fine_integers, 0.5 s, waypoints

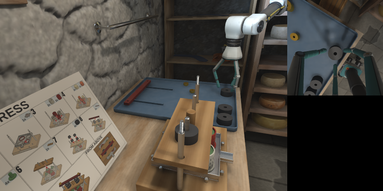R 428 -342 52, 0 0 -100, -100 9 0, 68, tips 0 -41 200, 35 20 200, -35 21 200. Base. Camera 531 621 453, 31 -85 -43, -95 -31 -6
42788,-34157,5181,-21223,23132,-5,6818,0,-4073,19956,3453,2019,19951,-3507,2074,19988,0,0,0

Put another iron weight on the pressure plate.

42799,-34139,2190,-21216,23124,9,5802,0,-3545,19956,3053,1718,19951,-3007,1774,19988,0,-9,-1
